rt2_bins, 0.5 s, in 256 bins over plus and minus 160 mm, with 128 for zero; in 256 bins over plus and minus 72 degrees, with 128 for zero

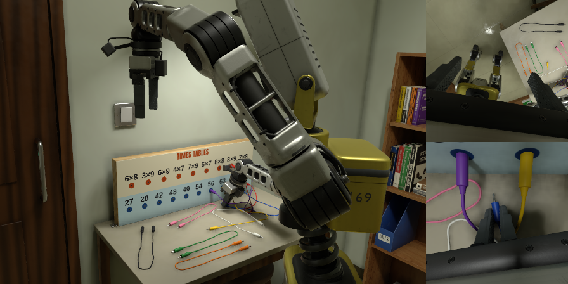R 231 -677 15, 35 -25 -91, -58 -82 0, 11. L 401 -42 523, 0 0 -100, 0 -100 0, 110. Base. Camera 176 805 668, 8 -97 -25, -100 -9 3

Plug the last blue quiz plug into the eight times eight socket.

0 126 130 165 128 128 123 254 128 128 128 128 128 128 0 128 128 128
